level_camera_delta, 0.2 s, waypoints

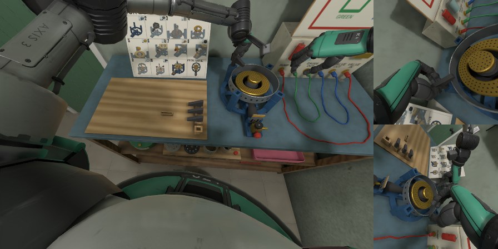R 372 288 351, 11 94 33, -88 -6 46, 19, tips 15 30 124, 24 64 125, 6 64 125, -10 40 66, -21 39 60. L 206 347 513, -10 96 27, -74 11 -67, 7, tips 15 -36 125, 24 -57 126, 7 -58 125, -10 -43 56, -22 -42 51. Base. Head 14 57. Camera 511, -2 89 46, 100 2 0

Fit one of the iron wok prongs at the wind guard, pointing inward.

R500500500500500500501t500500500i500500500m500500500r500500499l500500500 L504513502493500508493t503482494i498509497m499507497r500501500l501501501 B500500500
